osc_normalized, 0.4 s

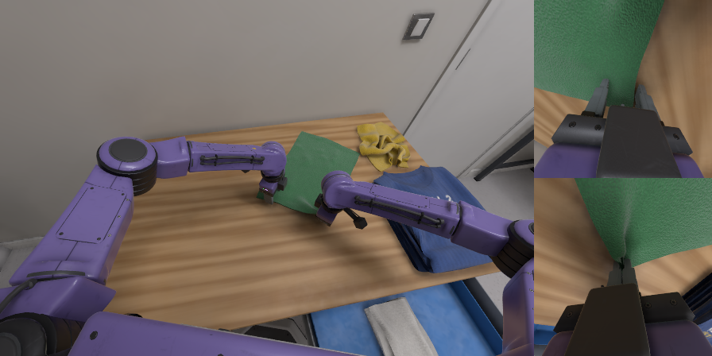R 482 -137 843, 14 -6 -99, 88 -45 16, 6. L 554 49 842, 8 -3 -100, -94 32 -9, 50. Base. Head 8 52. Camera 125 11 1488, 61 8 -79, 14 -99 0

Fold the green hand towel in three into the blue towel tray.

[0.000, 0.000, 0.000, 0.000, 0.000, 0.000, 0.87, -0.001, 0.001, -0.033, 0.000, 0.000, 0.000, -0.06, 0.000, 0.000, 0.000, 0.000, 0.000]
